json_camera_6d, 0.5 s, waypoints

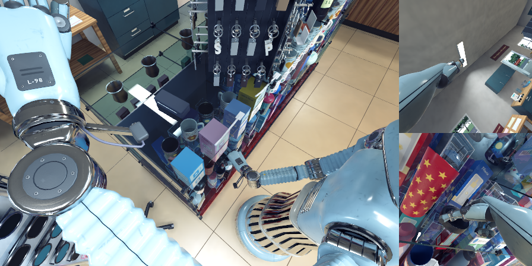R 176 157 1128, -6 29 95, -45 -86 24, 59, tips 76 58 112, 27 140 132, 6 126 124, -9 58 72, -21 59 66. L -237 -149 292, -47 -27 84, 15 91 38, 54, tips 57 -141 61, 29 -204 87, 5 -218 91, -20 -206 88, -45 -176 76. Camera 1428, -5 -49 -87
{"right": {"position": [0.176, 0.157, 1.128], "rotation": [-0.891, 0.417, -0.181, -0.451, -0.861, 0.235], "gripper": 0.059, "thumb": [0.076, 0.058, 0.112], "index": [0.027, 0.140, 0.132], "middle": [0.006, 0.126, 0.124], "ring": [-0.009, 0.058, 0.072], "little": [-0.021, 0.059, 0.066]}, "left": {"position": [-0.237, -0.149, 0.292], "rotation": [0.867, -0.307, 0.392, 0.150, 0.912, 0.382], "gripper": 0.054, "thumb": [0.057, -0.141, 0.061], "index": [0.029, -0.204, 0.087], "middle": [0.005, -0.218, 0.091], "ring": [-0.020, -0.206, 0.088], "little": [-0.045, -0.176, 0.076]}}

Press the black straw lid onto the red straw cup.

{"right": {"position": [0.162, 0.127, 1.033], "rotation": [-0.843, 0.480, -0.242, -0.520, -0.843, 0.140], "gripper": 0.043, "thumb": [0.077, 0.059, 0.111], "index": [0.027, 0.131, 0.134], "middle": [0.007, 0.122, 0.128], "ring": [-0.010, 0.058, 0.073], "little": [-0.019, 0.059, 0.066]}, "left": {"position": [-0.237, -0.149, 0.292], "rotation": [0.868, -0.306, 0.391, 0.150, 0.912, 0.381], "gripper": 0.054, "thumb": [0.057, -0.141, 0.061], "index": [0.029, -0.204, 0.087], "middle": [0.005, -0.217, 0.092], "ring": [-0.020, -0.205, 0.089], "little": [-0.045, -0.176, 0.077]}}
